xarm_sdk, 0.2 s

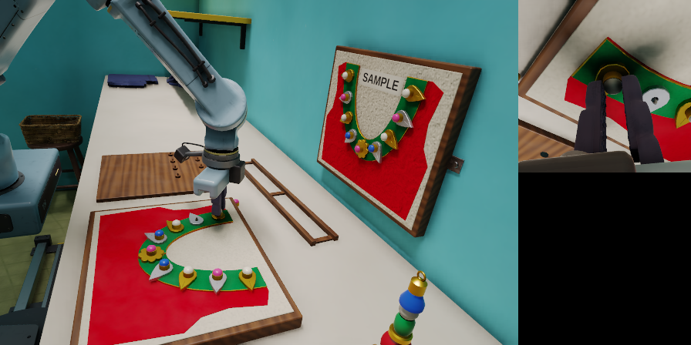R 528 -256 55, 1 0 -100, -59 -81 -1, 13. Base. Camera 370 -805 385, 36 84 -41, 93 -36 8
arm.set_servo_cartesian([527.5, -256.0, 54.9, -179.6, -0.8, -36.0])
arm.set_gripper_position(155)
base.move(0.0, 0.0, 0.0)

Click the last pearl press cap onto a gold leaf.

arm.set_gripper_position(334)
base.move(0.1, -0.1, 0.0)
